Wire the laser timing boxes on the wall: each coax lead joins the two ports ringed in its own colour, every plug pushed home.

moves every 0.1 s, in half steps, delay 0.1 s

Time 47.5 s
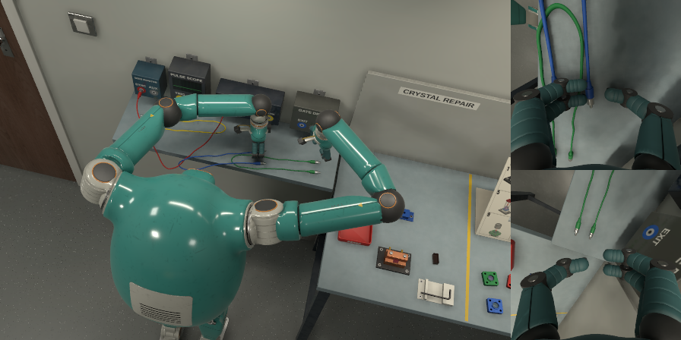C557 R568870519506596527465477591018t500482630i512517630m488517630e601817438 L518904537501600494494506600022t500520629i512481631m488481630e444844528

L500508508508500500500
L499510506508500500500
hold
L500504500
hold
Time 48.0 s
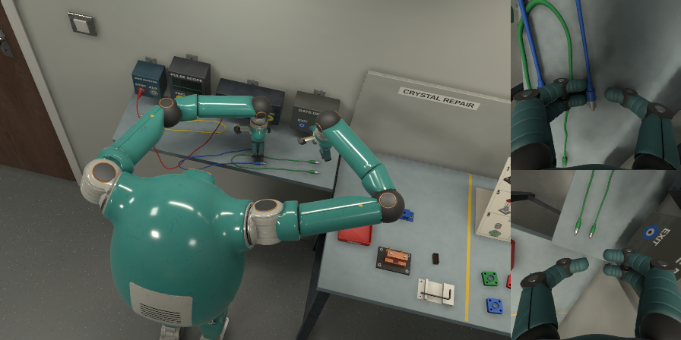C557 R568870519506596527465477591018t500482630i512517630m488517630e601817438 L518906540500600500494500600022t500520629i512481631m488481630e444844528

hold
L498502500
L496504499
hold
L496504501
Lt500500501i500500501
hold
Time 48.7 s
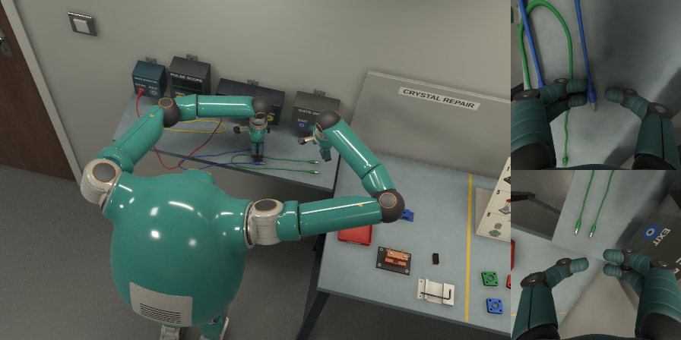C557 R568871519506596527465477591018t500482630i512517630m488517630e601817438 L518906540500600500494500600022t500520629i512481630m488481630e443844528

Lm500500501
Rt500498500i500502500m500502500 Lt500496501i500504501m500504501
L498504500t500495500i500505500m500505500
Li500505500m500505500
Lt500497500i500505500m500505500
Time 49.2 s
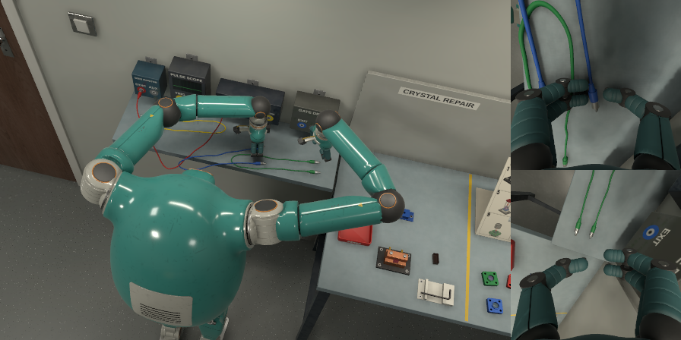C557 R568871519506596527465477591021t500481630i512518630m488518631e601817438 L518906540500600500494500600016t500517629i512484631m488484631e443844528

Lt500498500i500505500m500505500
Lt500498500i500505500m500505500
Lt500497500i500505500m500505500
Lt500501500i500501500m500501500
Lt500491495i500507496m500507496
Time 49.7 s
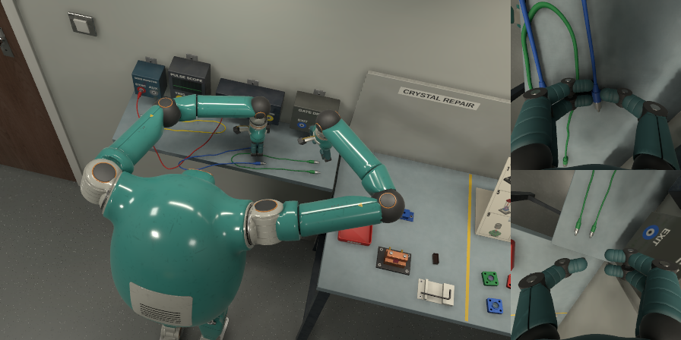C557 R568870519506596527465477591022t500480630i512519630m488519631e601817438 L518906540500600500494500600008t500514629i512489631m488490631e443844528

Lt500482488i500515491m500515491
Lt500477482i500519487m500519487
Lt500478484i500519488
L498498502m500519488
L498472500t500479484i500519488m500520488
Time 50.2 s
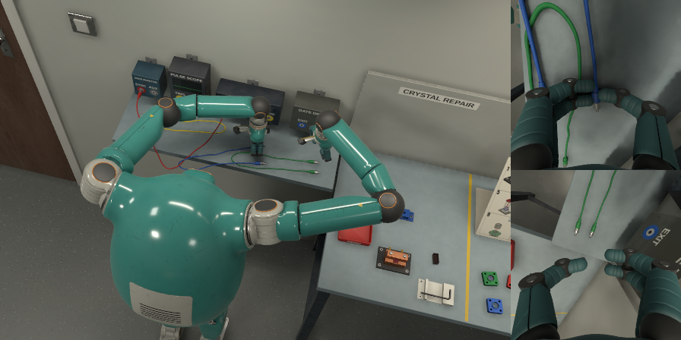C557 R568870519506596527465477591022t500480630i512519630m488519631e601817438 L518906540500600500494500600003t500511628i512491629m488491630e443844528

R496502501500502500500 L499438496m500520487
R468502503494506501500 L498410492t500478483
R438508505486510503500 L494402489502502500500e491442508
R412512509480514504500 L476402493506506501500e474440514
R400512509477518505500 L455410499510510500500e455446520
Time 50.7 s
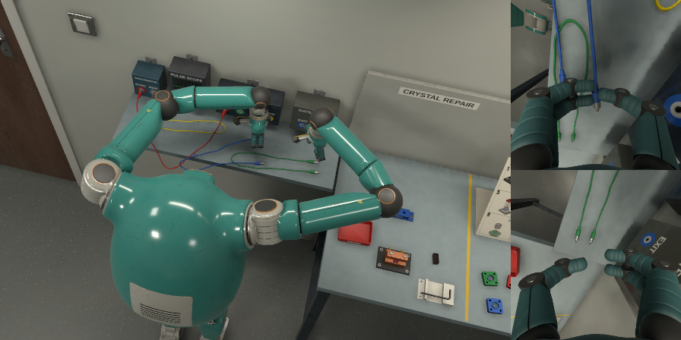C557 R561871519506597522469480593022t500480630i512519630m488519631e600820445 L517889538501600501495499600003t500511629i512491630m488491630e442835530

R393510509477518505500 L430432507514516499500
R393512509477518505500e453520612 L411452513518520498500
R396518510477518505500 L399472517518520500500
R400528511477518505500 L398484520516518501500
R417552512480516504500 L398494522514516499500
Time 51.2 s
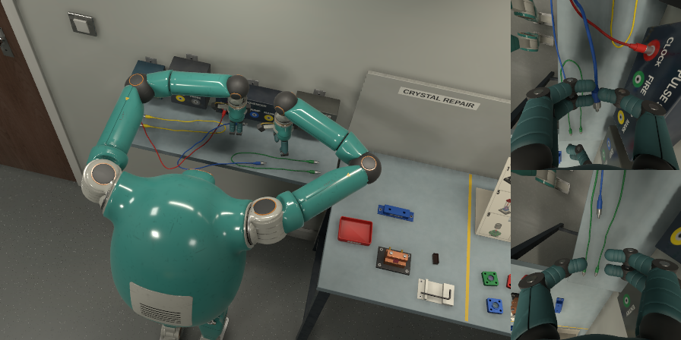C557 R533875521504600500486500599022t500480630i512519630m488519631e590828476 L498872541503599515509485598003t500511629i512491630m488491630e421825537

R439572513484512503500 L400500521512514499500
R463580508489508504500 L414500517508510500500
R482574504493506504500 L433500512506508501500
R494558499 L462500506504504501500
R497542497
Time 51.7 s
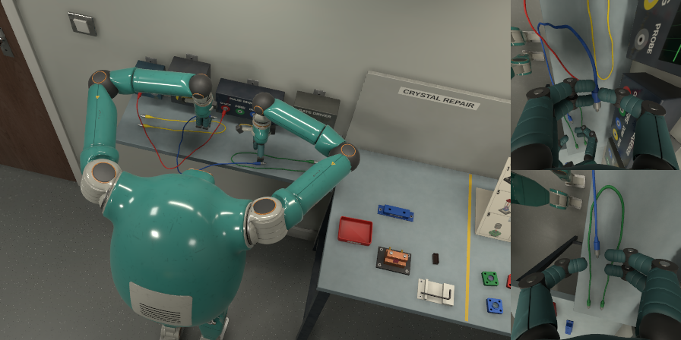C557 R519892523501599486496514599022t500480630i512519630m488519631e580839488 L474871546506597525520475595003t500511629i512491630m488491630e395826537

R500522498
hold
hold
hold
R500512498
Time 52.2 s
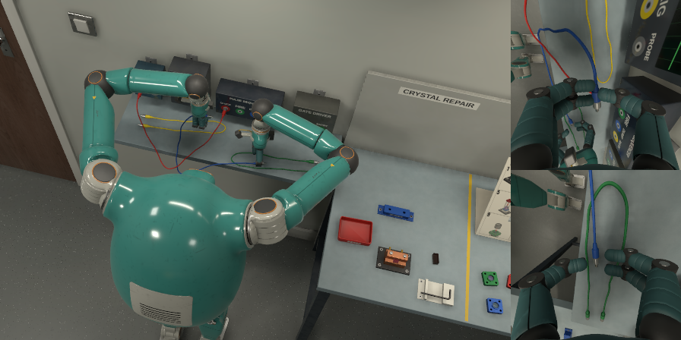C557 R518898523500599486496514599022t500480630i512519630m488519631e580842488 L472871547506597525521474594003t500511629i512491630m488491630e394826537

R499526496
R499530496500498500500
R498528498
R498524500
R499518504502500500500
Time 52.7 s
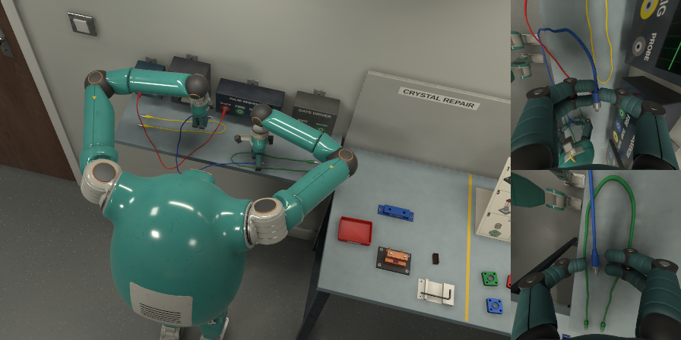C557 R518903522500599486495514599022t500480630i512519630m488519631e580845488 L472871547506597525521474594003t500511629i512491630m488491630e394826537

R500510508506500499500
R500506508508500500500
R499504506508500500500
R501506504508500500500
R501506504508500500500
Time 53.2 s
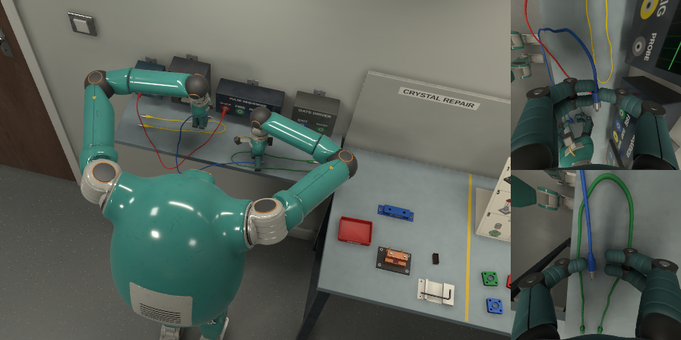C557 R518906524501600492495508600022t500480630i512519630m488518630e580847487 L472871547506597525521474594003t500511629i512491630m488491630e394826537

R501508504508500500500m500501501
R501510504508500500500i500501501
R501510504508500500500
R501510504506500501500m500502501
Ri500501501
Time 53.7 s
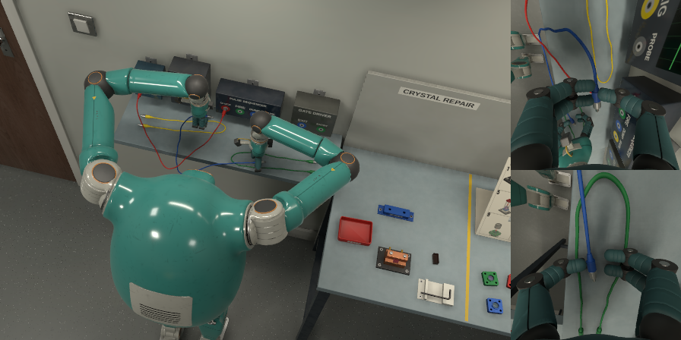C557 R518906525500600499495501600023t500479629i512519630m488518630e581847486 L472872546506597525521474594003t500511629i512491630m488491630e394826537

Rt500502501
Rt500502502m500501501
hold
Rt500503502
Rt500501502i500496501m500497501
Rt500500501i500495500m500495500
R501512504i500495500m500495500
Ri500495500m500495500
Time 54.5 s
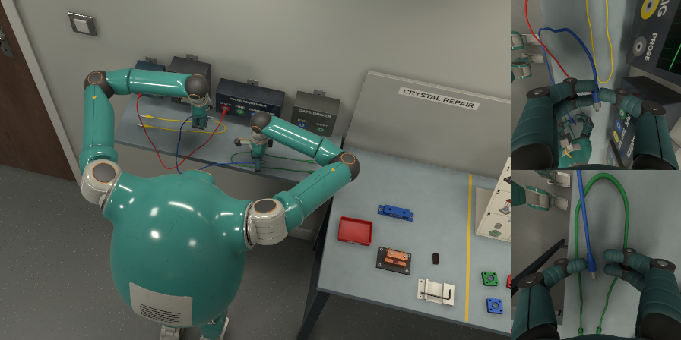C557 R518906525500600500495500600021t500479629i512517631m488517631e581847485 L472872546506597525521474594003t500511629i512491630m488491630e394826537

Ri500495500m500495500 L500500502
Ri500495500m500495500
Ri500495500m500495500
Ri500495500m500495500
Ri500495500m500495500
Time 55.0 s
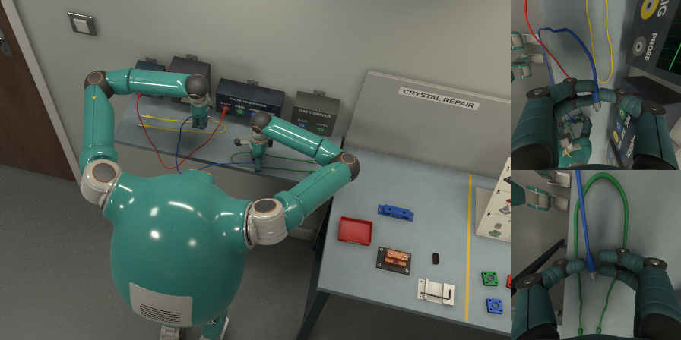C557 R518906525500600500495500600014t500478628i512509630m488510630e581847485 L472872546506597525521474594003t500511629i512491630m488491630e394826537

Ri500495500m500495500
Ri500495500m500495500
Ri500495500m500498500
Rt500508499i500497499m500497499
Rt500518493i500491494m500490494
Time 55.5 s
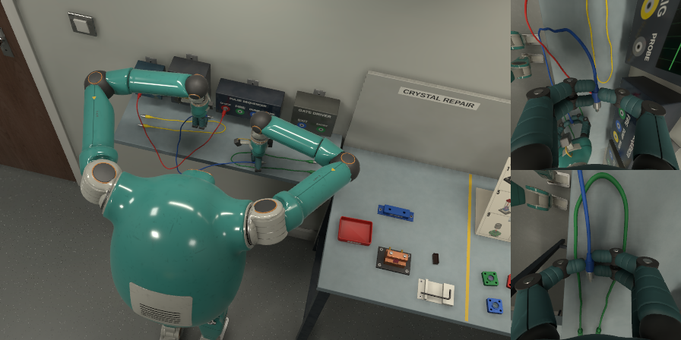C557 R518906525500600500495500600008t500478629i512503630m488504630e581847485 L472872547506597525521474594003t500511629i512491630m488491630e394826537

Rt500526486i500485488m500483488
Rt500526483i500482486m500481486
Rt500525484
Rm500480486
Ri500481486
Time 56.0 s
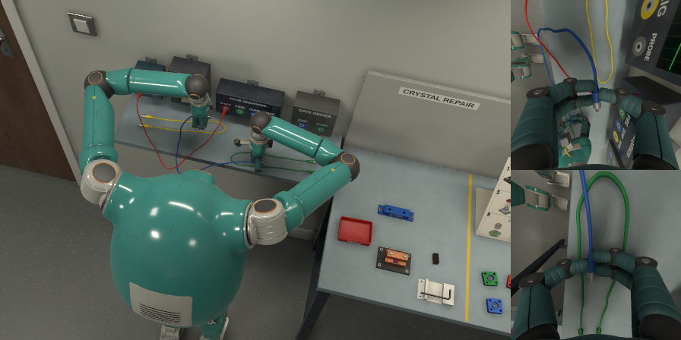C557 R518907525500600500495500600003t500483627i512502630m488504630e581847485 L472872546506597525521474594003t500511629i512491630m488491630e394826537

hold
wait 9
R501504504
R502476508500496500500e500478502 L508500500498490498500
R503440512500490500500 L518500500495478497500
R506408517502482500500t500525483i500480485m500478485 L526500497495470495500
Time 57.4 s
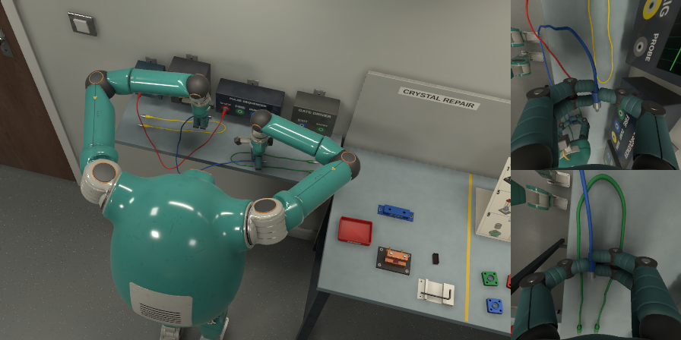C557 R518905525500600500494500600002t500484628i512502630m488504631e582845486 L473872547506597525518475595003t500511629i512491630m488491630e395826537

R509400521502474500500 L529502494494466493500
R517408521505468497500 L532500495494464491500
R524426517511466494500t500526481i500479484m500477483 L530500498494462491500
R533450511515466493500 L530502496492462493500e531496502
R539466508519466492500 L532500495492464493500
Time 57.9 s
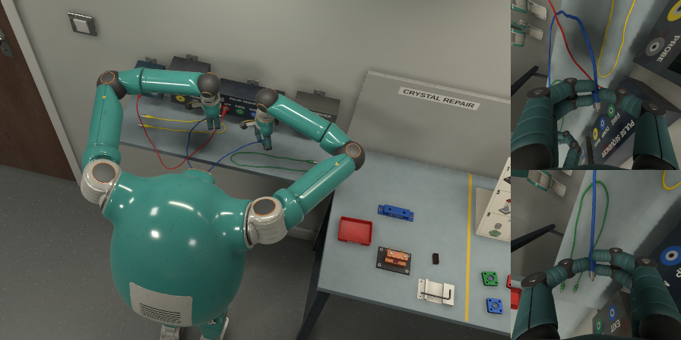C557 R522880531502600507467494594002t500484630i512503631m488504632e582832486 L481871545504598521482481596003t500511629i512491630m488491630e403826538

R540476504517466492500 L534500497494464493500
R540482504514466491500 L536500496495464495500
R542490503509464492500 L539502500495464495500
R542494503503464493500 L541504501495464495500
R542498503497464495500 L543504501493462495500
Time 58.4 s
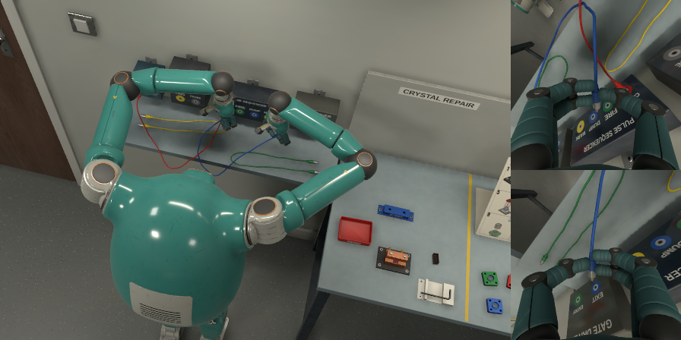C557 R532874532505598520440487579002t500485630i512503632m488505632e589828476 L490872544503599517453487587003t500511629i512491630m488491630e413826538

R539502502494462493500 L543504499493462495500
R539504502492462493500 L543502499495464495500
R539504502492462493500 L543502501495464495500
R537506502493462495500 L541504501495464495500
R538508504491462496500 L540508504493464497500
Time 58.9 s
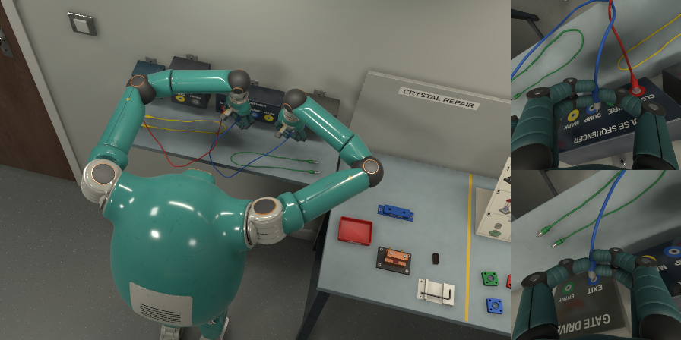C557 R543875533503599516416494554002t500485630i512503632m488505632e593828470 L501872544502599512425494566003t500511629i512491630m488491630e425827536

R534512507489464496500 L536514507491464498500
R529520510485466499500 L530522508489464498500
R521528514485470499500 L525530511490470500500
R516534515488476501500e492510518 L519534512492478500500
R511536514492486500500 L511534512496486499500
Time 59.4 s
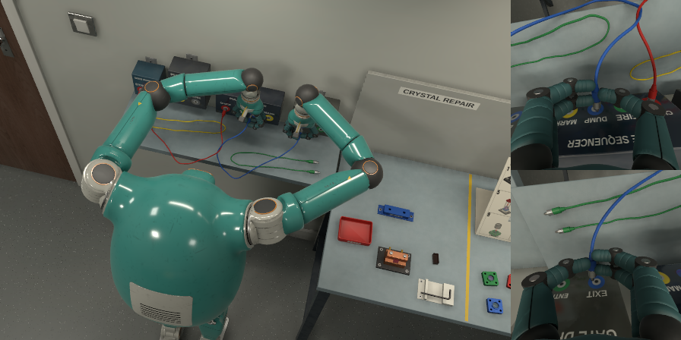C557 R551879535501600506403499525002t500485630i512503632m488505632e593830470 L510877546501600504408499539003t500511629i512491630m488491630e436830533

R504532511496494499500 L504532511
R502518508 L502518508500498500500
hold
hold
hold
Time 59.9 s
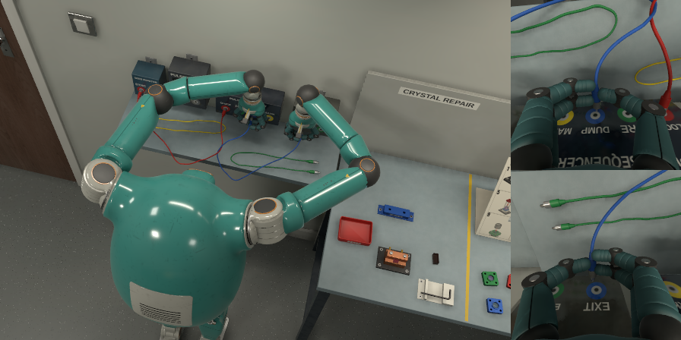C557 R552885537501600501402501518002t500485630i512503632m488505632e592832473 L512883548501600502405500532003t500511629i512491630m488491630e438833532

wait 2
R500496502
R499494504498500502500
R497492507
R497492507
R497492505498498500500
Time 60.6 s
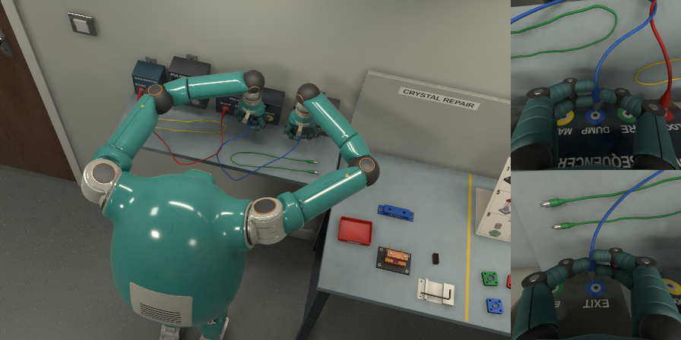C557 R552884538500600501402500518002t500485630i512503632m488505632e591832474 L512883548501600502405500533003t500511629i512491630m488491630e438833532

R499492504
R499492506
R499494506
R499498506
R499502504
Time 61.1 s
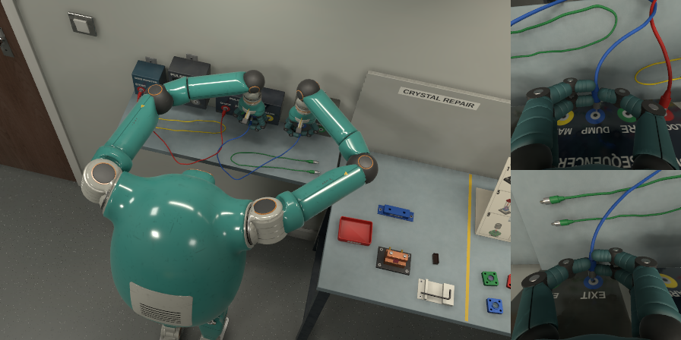C557 R552882539500600500402500517002t500485630i512503632m488505632e590831475 L512883548501600502405500533003t500511629i512491630m488491630e438833532

R501504504
R501506504
R501506504
R501504504
R503504503
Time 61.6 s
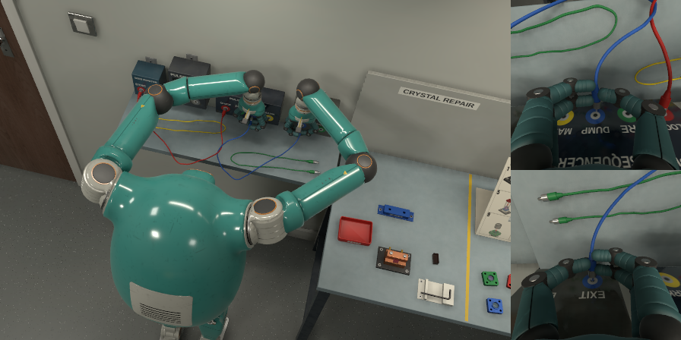C557 R552883541500600500402500517002t500485630i512503632m488505632e590832476 L512883548501600502405500533003t500511629i512491630m488491630e438833532

R503504503
R501504504
R501504504
R500498500
hold
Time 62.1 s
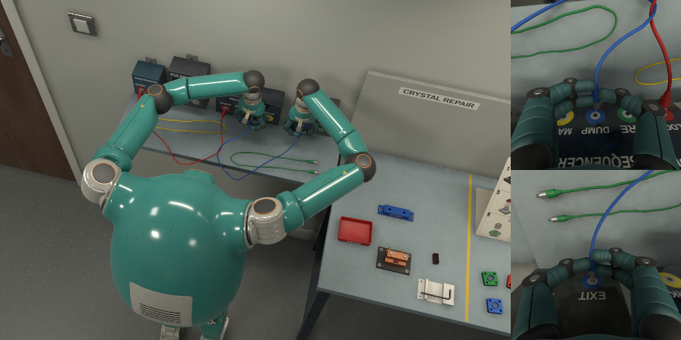C557 R552884542500600500402500517002t500485630i512503632m488505632e589832477 L511883548501600502405500533003t500511629i512491630m488491630e438833532

hold
hold
hold
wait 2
L502502500
R500498500498500500500 L504504501500498500500
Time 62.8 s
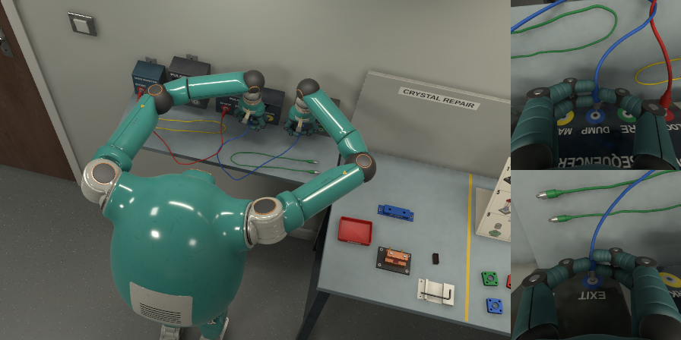C557 R552884541500600500402500517002t500485630i512503632m488505632e589832477 L512883548501600502405500533003t500511629i512491630m488491630e438833532

L507506505
L506504509502498500500
L504502509
L504500509
R502498502 L504500509
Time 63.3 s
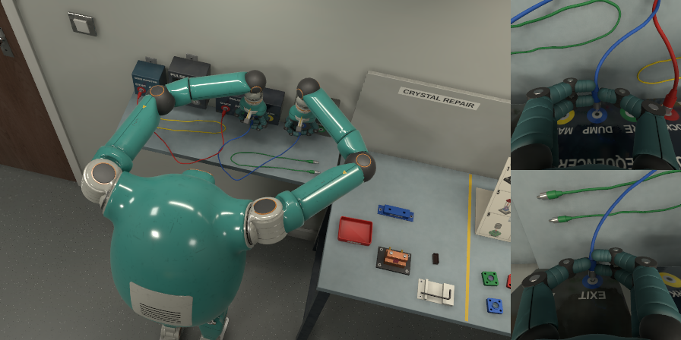C557 R552884541499600499402500517002t500485630i512503632m488505632e589832477 L513884549501600503405500531003t500511629i512491630m488491630e439833531

R503498505 L503498512
R502498510 L503498512
R503498512 L503500512
R503498516 L503500516
R504500518 L504500520
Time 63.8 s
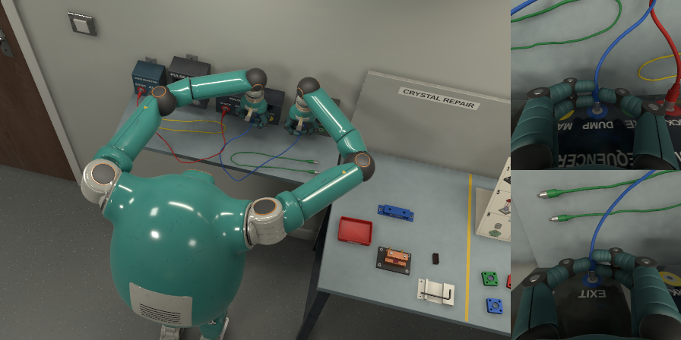C557 R552883542499600498402500517002t500485630i512503632m488505632e589832478 L513884551501600502405500531003t500511629i512491630m488491630e441833531

R506500519 L505500522
R507500523 L505500523
R508500527 L506502527
R508500529 L507502531
R506500527 L505502532
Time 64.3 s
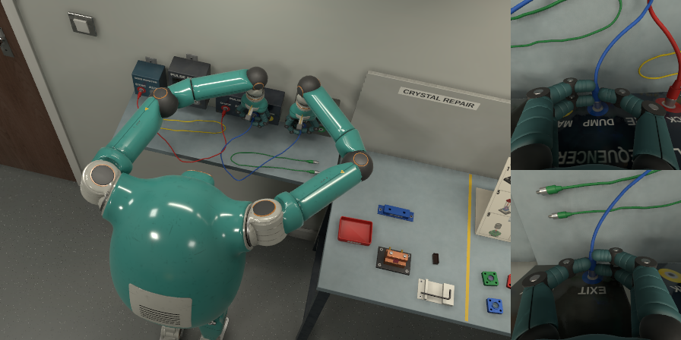C557 R553883544499600498402500517002t500485630i512503632m488505633e587833479 L514884553501600503405500532003t500511629i512491630m488491630e442833530

R509500533 L507502533
R510500537 L508502537t500477481i500520487m500521486
R504504509500500500500 L502504510500500500500
hold
hold
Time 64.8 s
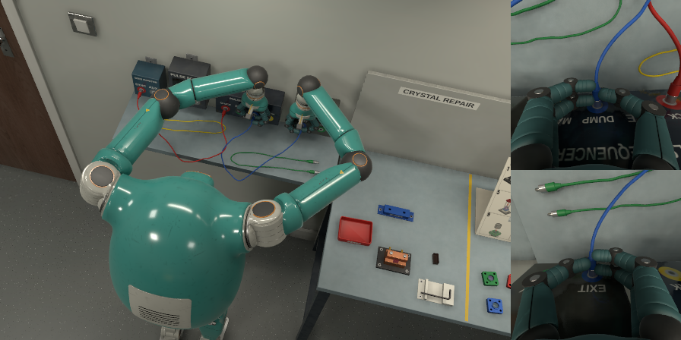C557 R553883544500600500402500518002t500485630i512503632m488505633e588833479 L514884553501600503405500532003t500511629i512492630m488491631e443833529

R503502512
hold
hold
R501500504 L501502504
R500500498 L497502497
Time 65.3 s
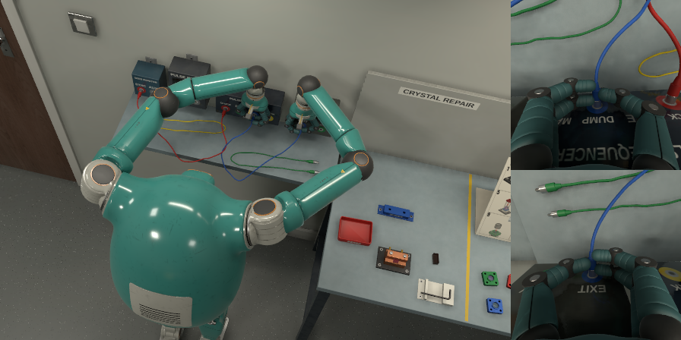C557 R553883544500600499402500517002t500485630i512503632m488505633e588833479 L514884553500600502405500532003t500511629i512492630m488491631e443833530

R499500496 L497502495500500500500
L499502496
R500500502 L500502502500500500500
R501500506 L501502506
R502500508
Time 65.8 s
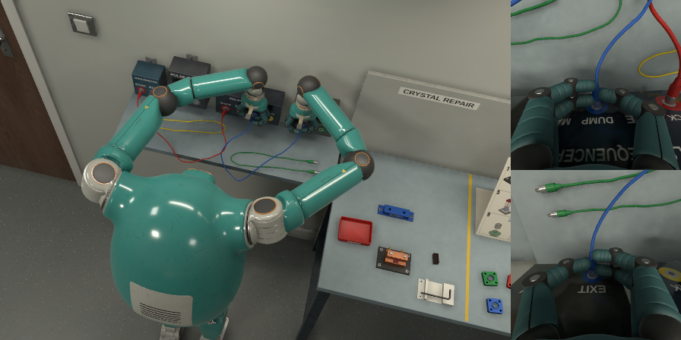C557 R553883544500600499402500517002t500485630i512503632m488504633e588833479 L514884553501600503405500531003t500511629i512492630m488491631e441833530

L501502506
hold
hold
R500502502 L500502502
hold
hold
hold
R500500502 L500500502
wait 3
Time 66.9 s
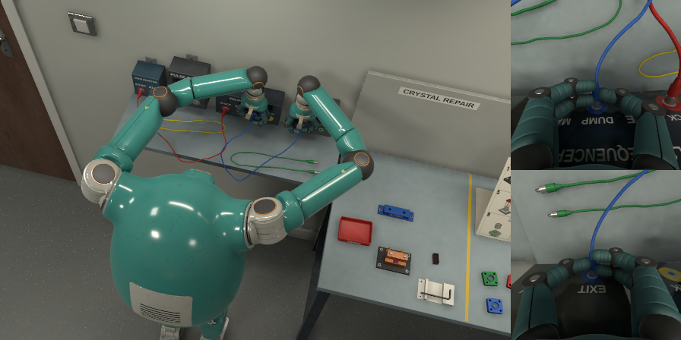C557 R553883544500600499402500517002t500485630i512503632m488504633e588833479 L514884553501600503405500531003t500511629i512492630m488491631e442833530

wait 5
Rt500521484i500485487m500483486 Lt500482486i500514490m500516489
Rt500509493i500500495m500498494 Lt500494495i500502497m500503496
Rt500499498i500512498m500510497 Lt500505500i500493500m500493499
Rt500497500i500514499m500512499 Lt500507501i500491501m500492500
Rt500496501i500514500m500512500 Lt500507501i500491501m500491501
Ri500506501m500507501 Li500495501m500495501
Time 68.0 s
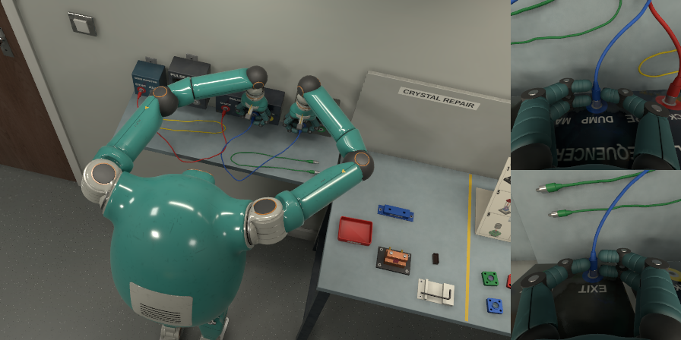C557 R553883544500600499402500517014t500483629i512514630m488514630e588833478 L514884554501600503405500531014t500516630i512486630m488485630e442833530

Rm500502500 Lt500501500i500499500m500499500
R500498498 L500498498
R500476492500502500500t500501499i500499500m500499500 L500476492500502500500m500501500
R500452482500506500500 L498450482500508500500
R500452453502516502500t500501500 L496446454500518500500
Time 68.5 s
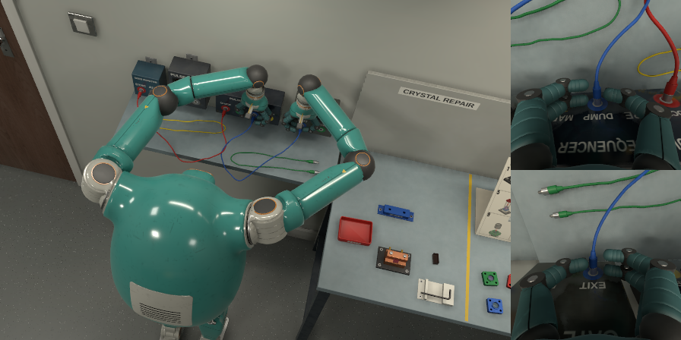C557 R553880543500600500402500518019t500481630i512517631m488517630e589832478 L514880552501600503405500533018t500518630i512483631m488483630e441832530

R501468426505524503500 L495460428498528500500
R506482425507530503500 L499478429498534500500
R510490443507532503500 L503490446500536502500
R517494464507532503500 L509500465498536502500
R522496477507532505500 L511502477498536500500
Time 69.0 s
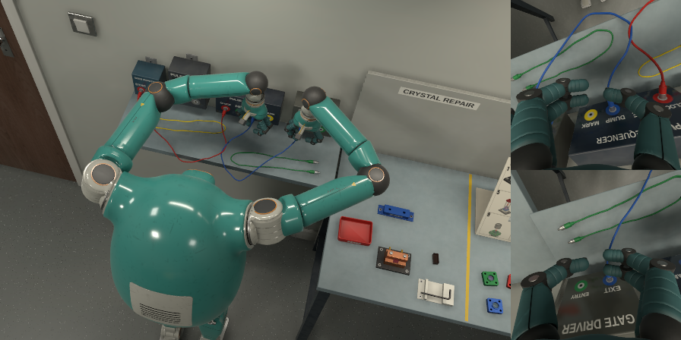C557 R554873527499600506409496542018t500482630i512517631m488517630e596826463 L514873537501600502418499558018t500518630i512483631m488483631e439829531

R523496485507532505500 L513504485498536500500
R526496486507532503500 L513504485500536500500
R526496486507532503500 L515504484500534500500
R524496487507532505500 L516506486500534500500
R524496487507532505500 L514506487500536500500
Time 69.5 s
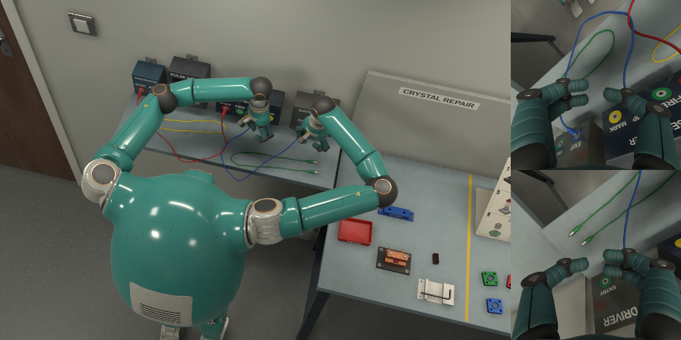C557 R561872523498599513426490567018t500482630i512517631m488517630e599823452 L517874532501600501442500581018t500518630i512483631m488483631e442829530

R524498489507532503500 L513504485500536500500e513494493
R524498489509532502500 L515504484498536502500e515492493
R524496487509532502500 L514504487498536502500e515496493
R526498486507532503500 L514506487500534500500e513502493
R524494489509530502500 L515502484500534500500
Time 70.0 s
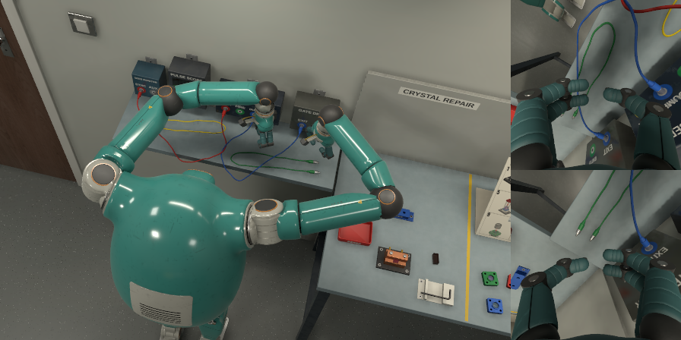C557 R567872520501598520447483583018t500482630i512517631m488517630e601820442 L521875529500600500469500595018t500518630i512483631m488483631e446829528

R524496487507532503500 L515506484500536500500
R524498487507532503500 L513506485500536500500
R520496490507528503500 L512504487500530500500
R517498492507522503500 L509502492500524500500
R509498496504512501500 L505502495500514500500
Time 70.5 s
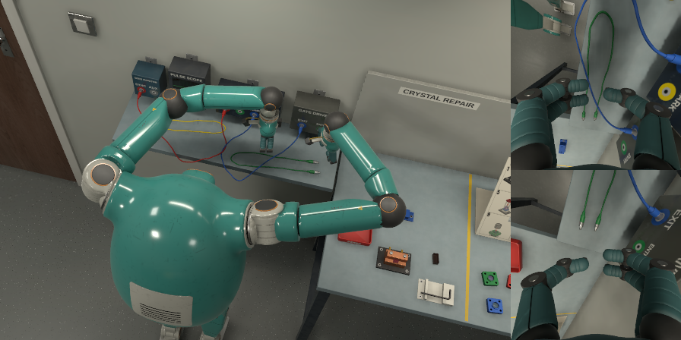C557 R573870517505596526476476594018t500482630i512517631m488517630e600815433 L525876525500600500503500600018t500518630i512483631m488483631e450829526

R503500497
hold
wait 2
B500497500
B500492500
B500485500
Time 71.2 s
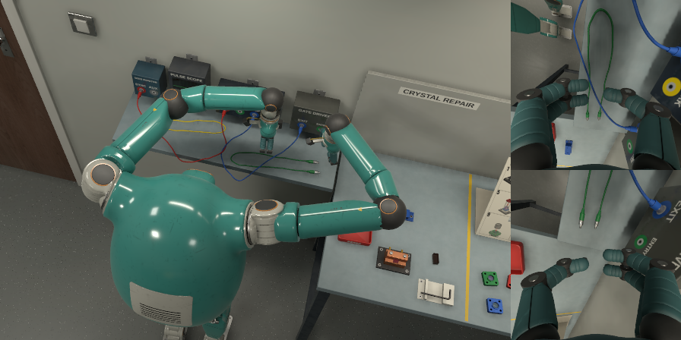C557 R574870516506596527479474594018t500482630i512517631m488517630e600814431 L525876524500600500507500600018t500518630i512483631m488483631e451829525

B501479499
B501474499
B501471499
B500468500
B500466500
